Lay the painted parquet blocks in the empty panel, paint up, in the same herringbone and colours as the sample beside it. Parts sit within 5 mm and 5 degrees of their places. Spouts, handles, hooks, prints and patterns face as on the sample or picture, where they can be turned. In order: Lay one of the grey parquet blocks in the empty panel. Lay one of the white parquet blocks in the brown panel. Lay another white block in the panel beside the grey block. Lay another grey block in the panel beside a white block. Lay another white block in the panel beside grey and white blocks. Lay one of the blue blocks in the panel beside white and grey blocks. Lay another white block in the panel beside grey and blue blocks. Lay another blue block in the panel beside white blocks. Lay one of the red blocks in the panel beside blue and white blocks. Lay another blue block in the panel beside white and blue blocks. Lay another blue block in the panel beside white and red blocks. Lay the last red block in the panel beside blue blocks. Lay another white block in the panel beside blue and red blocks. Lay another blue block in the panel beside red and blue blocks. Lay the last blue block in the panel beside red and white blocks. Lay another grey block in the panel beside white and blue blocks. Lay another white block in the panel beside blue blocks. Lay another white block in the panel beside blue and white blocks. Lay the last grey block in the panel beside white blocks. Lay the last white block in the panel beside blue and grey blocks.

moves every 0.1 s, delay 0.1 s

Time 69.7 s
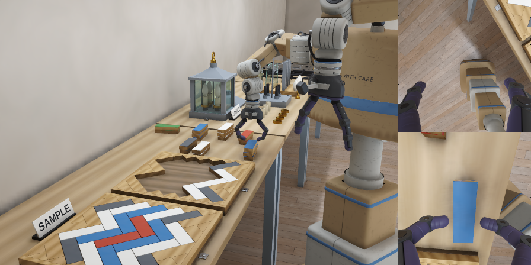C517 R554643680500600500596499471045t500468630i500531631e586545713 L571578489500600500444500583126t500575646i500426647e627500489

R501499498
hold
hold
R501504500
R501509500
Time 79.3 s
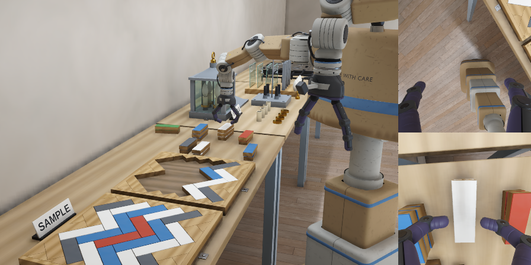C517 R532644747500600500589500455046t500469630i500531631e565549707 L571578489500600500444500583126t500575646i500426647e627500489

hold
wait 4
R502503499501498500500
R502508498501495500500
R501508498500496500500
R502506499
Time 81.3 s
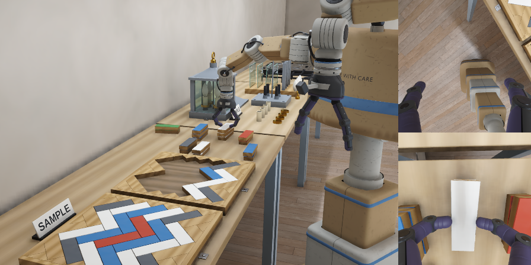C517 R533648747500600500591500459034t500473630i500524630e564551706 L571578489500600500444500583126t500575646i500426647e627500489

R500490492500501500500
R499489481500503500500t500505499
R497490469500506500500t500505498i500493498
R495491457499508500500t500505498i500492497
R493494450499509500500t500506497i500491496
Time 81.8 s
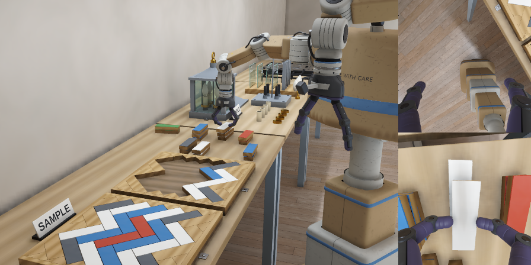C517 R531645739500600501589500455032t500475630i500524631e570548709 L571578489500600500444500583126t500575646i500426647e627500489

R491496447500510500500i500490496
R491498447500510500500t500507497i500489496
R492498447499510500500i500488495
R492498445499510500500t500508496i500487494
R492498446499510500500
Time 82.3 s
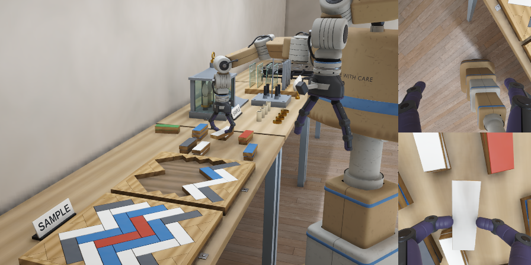C517 R525643708500600501578501437032t500475630i500524631e573549710 L571578489500600500444500583126t500575646i500426647e627500489

R491498446499511500500t500509496i500485494
R491498446499511500500
R492499447499510500500
R492498447499510500500
R492498448499510500500
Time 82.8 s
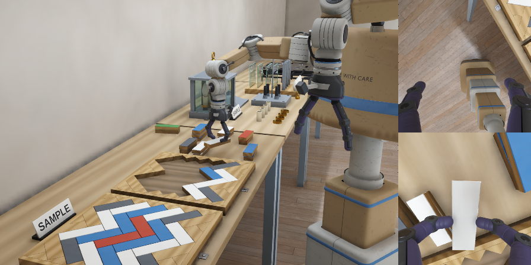C517 R519644678500600501564501424032t500475630i500524631e560548705 L571578489500600500444500583126t500575646i500426647e627500489

R492498447499511500500
R492498447499511500500
R493498450499510500500
R493499452499509500500
R494502460499508500500
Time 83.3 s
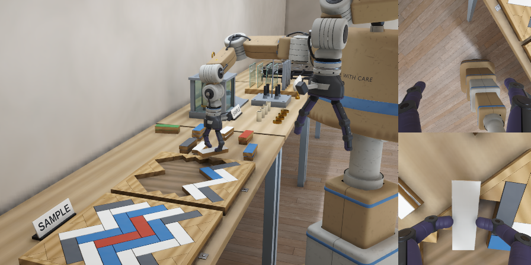C517 R513644649500600501549501413032t500475630i500524631e540546689 L571578489500600500444500583126t500575646i500426647e627500489

R495504470500506500500
R498506482500503500500
R500506492499502500500
R501503498
hold
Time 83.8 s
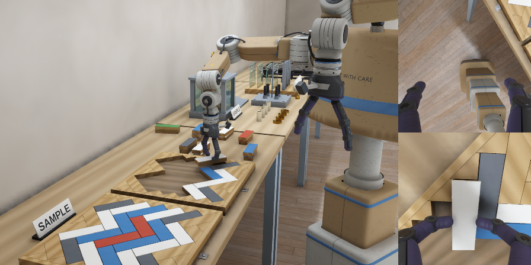C517 R511647638500600500541500409032t500475630i500524631e532547677 L571578489500600500444500583126t500575646i500426647e627500489

hold
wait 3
R501498501
hold
hold
hold
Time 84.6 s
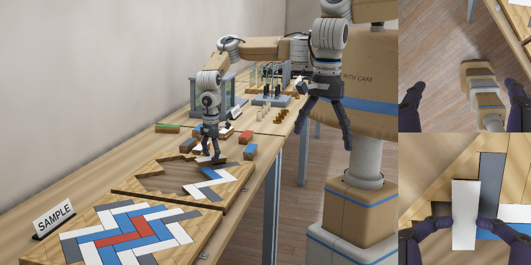C517 R510647638500600500541500409032t500475630i500524631e532547677 L571578489500600500444500583126t500575646i500426647e627500489

R501499500
R501501500
R502503500
R502503500
R502503500
R501503500
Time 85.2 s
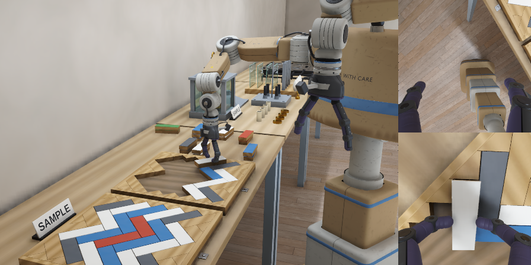C517 R510649638500600500541500409032t500475630i500524631e531548677 L571578489500600500444500583126t500575646i500426647e627500489

R501503500
R502503500
R503503500
R503503499
R502502499
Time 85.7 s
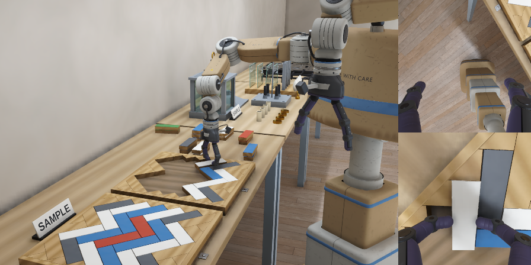C517 R511652638500600500541500409032t500475630i500524631e531549676 L571578489500600500444500583126t500575646i500426647e627500489

hold
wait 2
Rt500505498i500492497
Rt500499500i500499500
Rt500498500i500502500
Rt500495500i500505500
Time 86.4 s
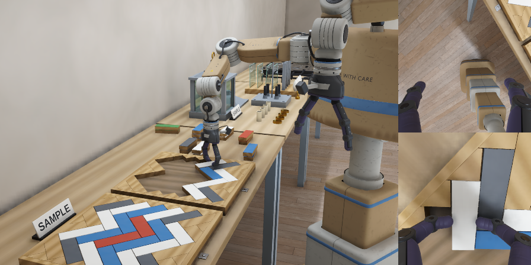C517 R511653638500600500541500409032t500475630i500524631e531550676 L571578489500600500444500583126t500575646i500426647e627500489

Rt500494500i500507500
R502498500i500506500
Ri500505500
hold
R502496500i500500499
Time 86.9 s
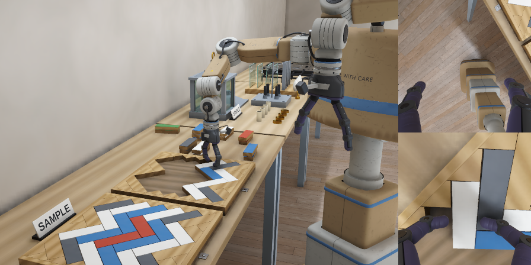C517 R511653638500600500541500409046t500469630i500531631e531549676 L571578489500600500444500583126t500575646i500426647e627500489

R502491501500499501500e500494501
R507487505500496501500
R514485512500493500500
R521487520500489500500
R528492527500485500500
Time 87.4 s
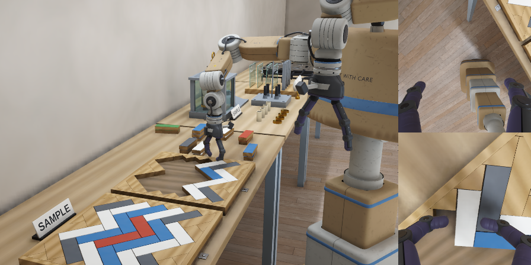C517 R515648642499600500548500412046t500468630i500531630e534547680 L571578489500600500444500583126t500575646i500426647e627500489

R532496530501482500500
R532496531501482500500
R532496531500482499500
R533497531500482499500
R532497530500482500500
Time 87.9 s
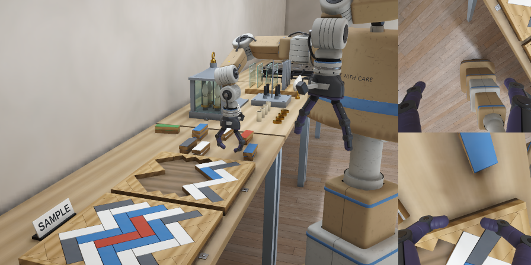C517 R532646658500600500575500433046t500468630i500531630e550548698 L571578489500600500444500583126t500575646i500426647e627500489

R532496530500482500500e542503523
R531496529501483500500e543503521
R530497528501484500500e544501518
R526499525500485500500
R522502520500488500500
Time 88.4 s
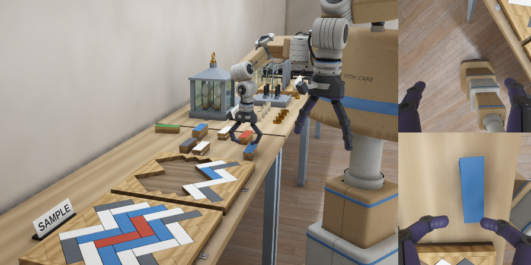C517 R549645674499600500592501461046t500468630i500531630e575549711 L571578489500600500444500583126t500575646i500426647e627500489

R516505515500491500500
R508506508500495500500
R504505503
hold
hold
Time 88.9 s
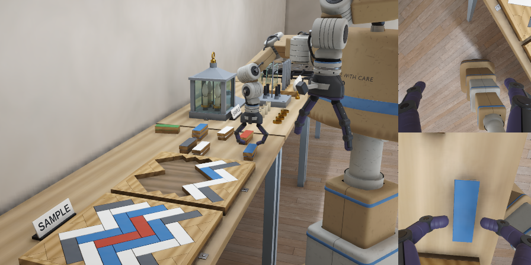C517 R554648680500600500596500471046t500468630i500531630e585548713 L571578489500600500444500583126t500575646i500426647e626500489

hold
R501504500500502500500
R501509500500503500500
R500509499
R501507499500501500500
hold
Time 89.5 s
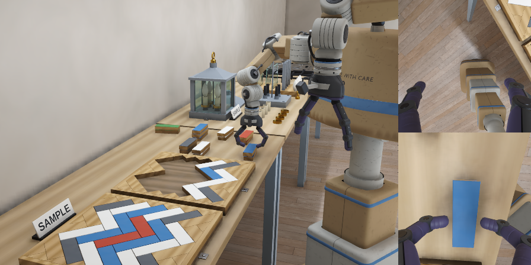C517 R554651679500600500595500469046t500468630i500531630e583549713 L571578489500600500444500583126t500575646i500426647e627500489

R501500500
hold
hold
Rt500503500i500495501
hold
Rt500504500i500495500
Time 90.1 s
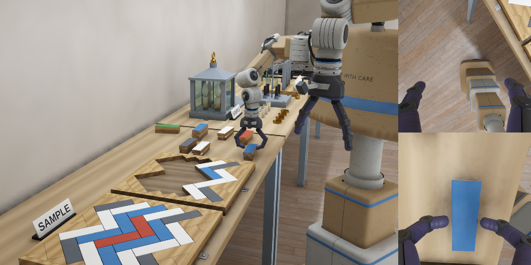C517 R554653680500600500595500468044t500469630i500530630e582549712 L571578489500600500444500583126t500575646i500426647e627500489

Rt500506500i500495500
Ri500494500
hold
Rt500500499i500496498
Rt500502498i500495497
R501498500t500504498i500493497
R500494498
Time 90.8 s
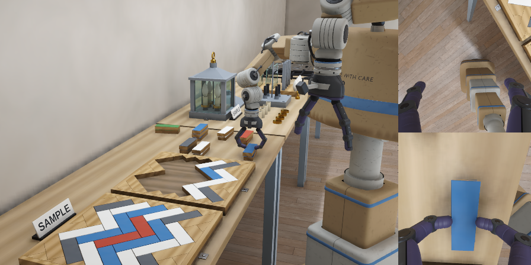C517 R554653680500600500595500468033t500474630i500523631e582549712 L571578489500600500444500583126t500575646i500426647e626500489

R498490495500502500500e497501499
R492487485500505500500t500505498i500493497e484500497
R484485475500507500500t500506498i500492497e468500492
R477487466501509500500i500491496
R472489459500512500500
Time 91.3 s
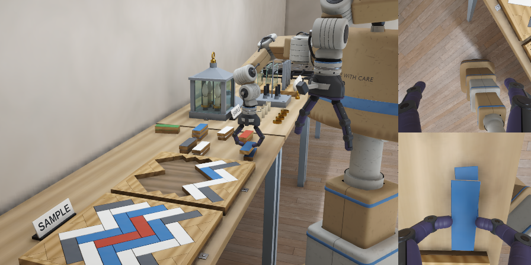C517 R550648674500600500593500462032t500474630i500523631e576549711 L571578489500600500444500583126t500575646i500426647e626500489

R470493455500513500500t500507497i500489496
R470496454500513500500t500508496i500488495
R471496454500513500500
R471496455499513500500t500509496i500486494
R471497456499513500500
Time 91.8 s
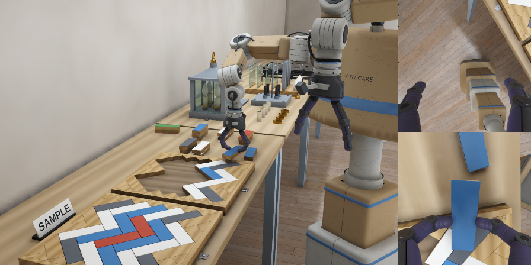C517 R532645650500600501581500442032t500474630i500523631e544547693 L571578489500600500444500583126t500575646i500426647e627500489

R470498455500513501500
R471497456500513501500
R471497455500513500500
R470497455500513500500
R470497456499513501500
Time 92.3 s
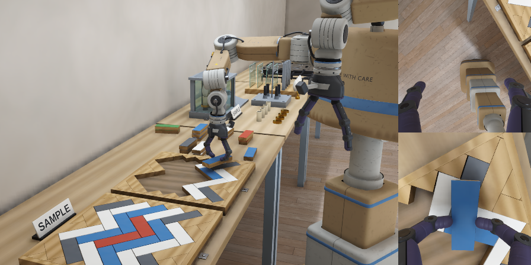C517 R515645625501600501564500423032t500474631i500523631e527546668 L571578489500600500444500583126t500575646i500426647e627500489

R472497457499512501500
R474497459500511501500
R478500466500510501500
R483503474500508501500
R490505485
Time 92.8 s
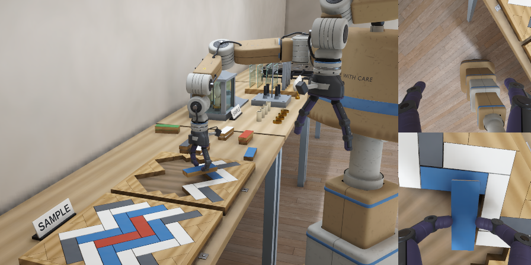C517 R499645603501600500545500411032t500474631i500523631e522548644 L571578489500600500444500583126t500575646i500426647e627500489

R496506494500502501500
R500503498
hold
hold
hold
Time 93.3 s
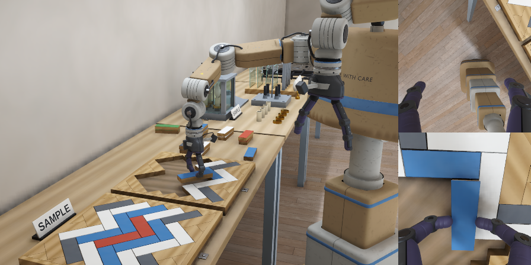C517 R496647598500600500541500409032t500474631i500523631e522551637 L571578489500600500444500583126t500575646i500426647e627500489

R502500500
R502502500e501499495
R502503500500499501500
R502502499
R502502500
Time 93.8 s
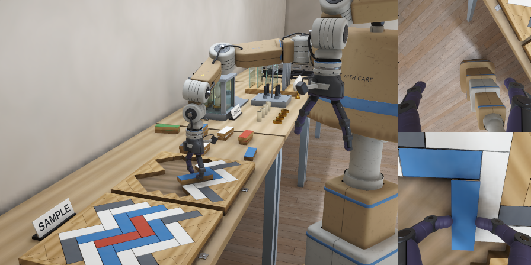C517 R496649598500600500542501409032t500474631i500523631e522551637 L571578489500600500444500583126t500575646i500426647e627500489

R502503500
R502503500
R502503500
R502503500
R503503499
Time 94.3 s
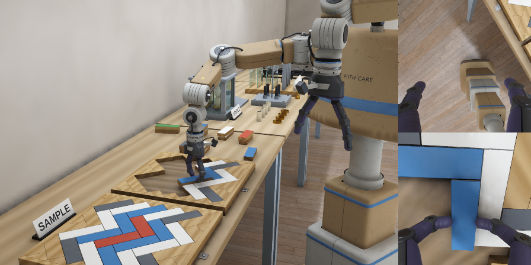C517 R496652598500600500542501409032t500474631i500523631e522552636 L571578489500600500444500583126t500575646i500426647e627500489

Rt500510495i500485493
R502499500
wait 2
Rt500508496i500489495
Rt500503499i500496499
Rt500499500i500501500
Rt500496500i500503500
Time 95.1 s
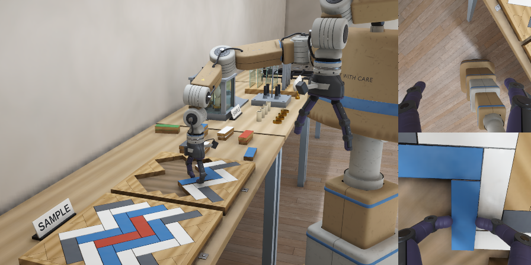C517 R496653598500600500542501409032t500474631i500523631e522553636 L571578489500600500444500583126t500575646i500426647e627500489

Rt500494501i500506500
Rt500495500i500507500
hold
hold
R502498500t500500499
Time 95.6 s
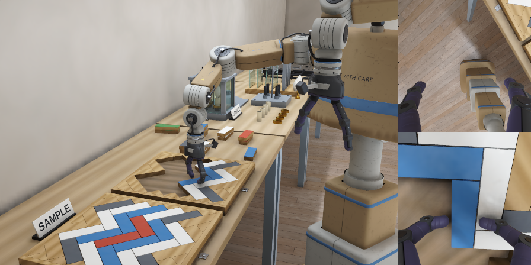C517 R496653598500600500542501409045t500469631i500530631e522553636 L571578489500600500444500583126t500575646i500426647e627500489

R502493501
R504488504
R508486514500498500500
R512486525500496500500
R517490537500494500500
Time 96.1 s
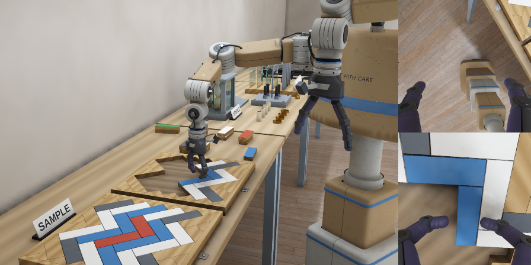C517 R498649602499600500544501410045t500469630i500531631e522551640 L571578489500600500444500583126t500575646i500426647e627500489

R520495546500493500500
R522498549500492499500
R522498548500492499500
R522497548500492500500
R523497549500492500500
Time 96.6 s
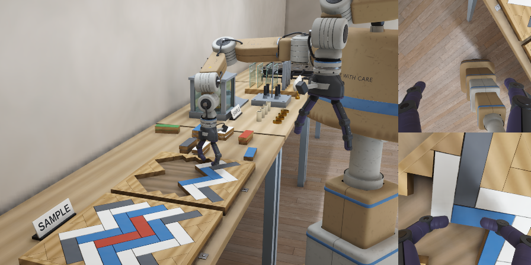C517 R509647627499600500556500417045t500469630i500531631e527548667 L571578489500600500444500583126t500575646i500426647e627500489

R523497549501492499500
R522498550501492499500
R521498549500493500500
R522498549500493500500
R522497548500492500500
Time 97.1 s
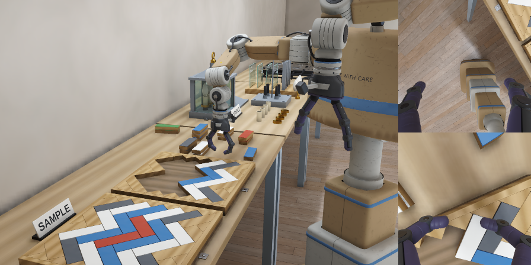C517 R520646652500600500567500426045t500469630i500531631e543547692 L571578489500600500444500583126t500575646i500426647e627500489

R523497549501492500500e542501530
R522497548501492500500e543503526
R521498548500492500500e544503522
R522498549500492500500e544501518
R523497549501492500500
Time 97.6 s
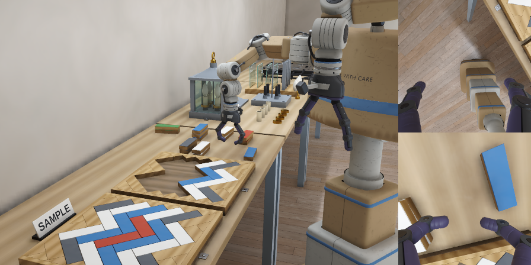C517 R533646682500600499578500438045t500469630i500531631e568548708 L571578489500600500444500583126t500575646i500426647e627500489

R522497549501492500500
R522497550501492500500
R522498549500492500500e528494505
R521498548500492500500e523495503
R521497547501492501500e519494501
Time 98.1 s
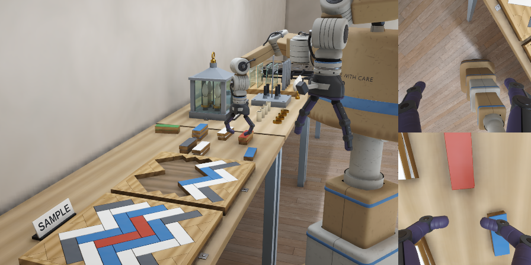C517 R546645709500600499587499450045t500469630i500531631e589545713 L571578489500600500444500583126t500575646i500426647e627500489

R520498544501493501500e514493501
R517501537501494500500e507497501
R514503529501495500500
R508505516
R504506507500499500500
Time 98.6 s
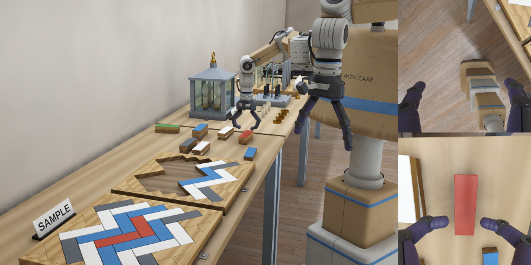C517 R555646729500600500592500460045t500469630i500531631e595543714 L571578489500600500444500583126t500575646i500426647e626501489

R502503502500499500500
hold
hold
hold
R501505499
R501510498
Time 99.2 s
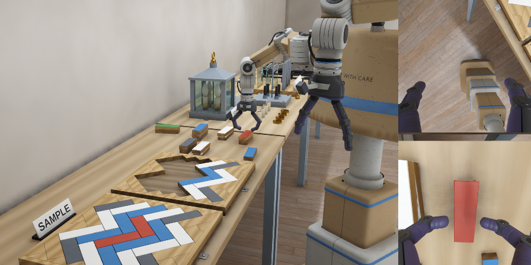C517 R555648730500600500592500461045t500469630i500531631e595544714 L571578489500600500444500583126t500575646i500426647e627500489

R502510499
R502507499
R501503499
hold
hold
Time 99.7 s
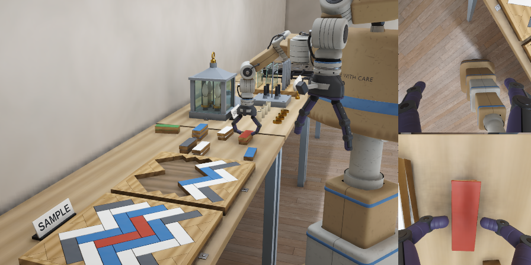C517 R555653730500600500592500461045t500469630i500531631e593547714 L571578489500600500444500583126t500575646i500426647e627500489

hold
Rt500507500i500495499
hold
Ri500495500
Rt500503500i500495500
Rt500498500i500500501
Rt500501499i500495498
R501496499
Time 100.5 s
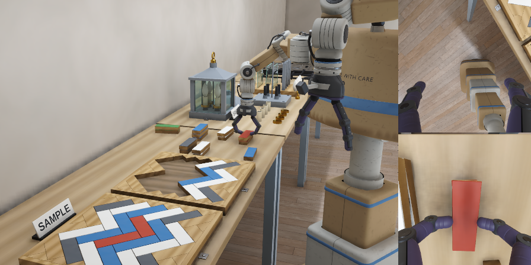C517 R555653730500600500592500461035t500474630i500526631e593547714 L571578489500600500444500583126t500575646i500426647e626500489

R500492497t500503499i500494498
R496490489501498500500t500503499
R490490477501495500500t500504499i500494499
R484491466500493500500t500505498i500493498
R479493458499491500500t500506498i500492497e485503499
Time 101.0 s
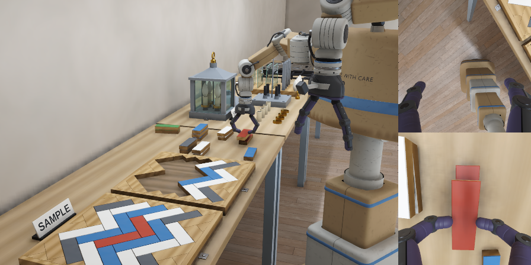C517 R551649723500600501594500465033t500475630i500524631e593544714 L571578489500600500444500583126t500575646i500426647e626500489

R477495453500490500500t500507497i500491496
R476495451500489500500i500490496
R477495452499489500500t500508497i500489496
R478495452499490500500i500488495e466506492
R477495451500490500500e462507489
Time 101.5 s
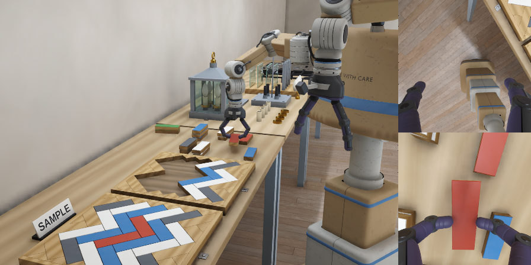C517 R537647697500600500599500485032t500475630i500524631e581545712 L571578489500600500444500583126t500575646i500426647e626500489

R477495452500490501500t500509496i500486494
R476495452499490501500
R476495452499489500500
R476496451500489500500
R478496453500490500500
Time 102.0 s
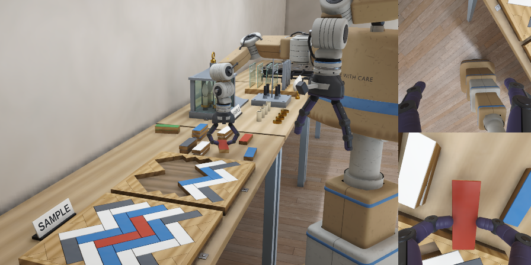C517 R523645671500600500600500505032t500475630i500524631e558547704 L571578489500600500444500583126t500575646i500426647e627500489

R477496452499490500500
R477497452499490500500
R477497453500490500500
R477496452500490501500e468498456
R477497452500490501500e472498453
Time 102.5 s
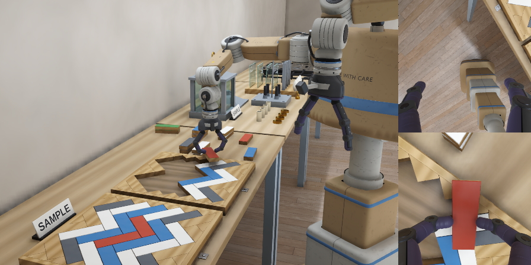C517 R509645644500600500597500524032t500475630i500524631e537547685 L571578489500600500444500583126t500575646i500426647e627500489

R478496455500490501500e477500454
R481498460499491500500e482500457
R485501468499493500500
R490504478500495501500
R496506489
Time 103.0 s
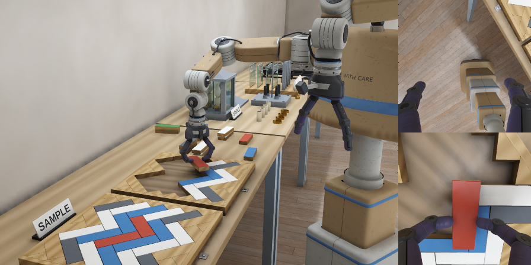C517 R497645622500600500592500540032t500475630i500524631e525547662 L571578489500600500444500583126t500575646i500426647e627500489

R500505496500499501500
hold
hold
hold
R501499500
R501501500
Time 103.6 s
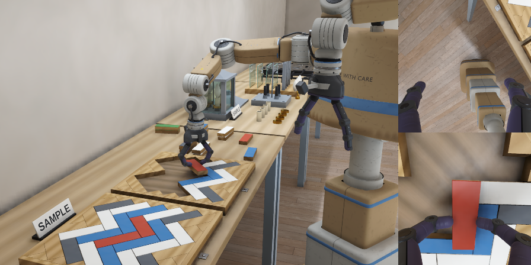C517 R496648621500600500591500541032t500475630i500524631e524548658 L571578489500600500444500583126t500575646i500426647e627500489

R502502500
R502503500
R502503500
R502503500
R502503500
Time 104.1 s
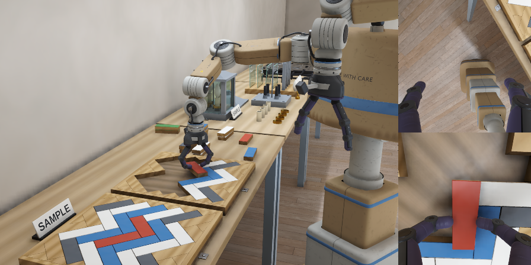C517 R496650621500600500591500541032t500475630i500524631e524550657 L571578489500600500444500583126t500575646i500426647e627500489

R502503500
R502503500
R503503499
R503502499
R502500500
